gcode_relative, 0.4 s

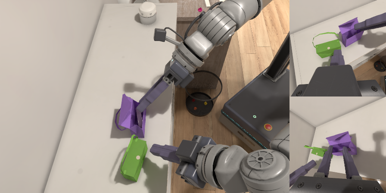R 928 -150 1138, 78 -15 -61, -56 -58 -59, 28. L 978 -40 1130, 27 -72 -64, -94 -35 0, 0. Camera 1062 99 1615, -26 -46 -85, -78 62 -10

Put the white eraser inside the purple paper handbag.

T1 G91 G1 X-2.4 Y-1.8 Z-1.2 A3.3 B-0.5 C-1.5 S42.0
